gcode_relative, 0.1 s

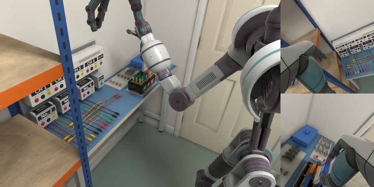R 574 -535 1036, 9 -4 -100, -26 -96 2, 24, tips 21 28 153, 22 88 154, 9 55 79. L 496 153 1451, -1 0 -100, -100 0 1, 119, tips 21 14 152, 30 -130 154, 6 -130 154. Base. Camera 273 730 1651, 20 -79 -58, -96 -28 4

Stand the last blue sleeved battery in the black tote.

T1 G91 G1 X0.6 Y1.9 Z0.2 A0.0 B0.0 C0.0 S8.3
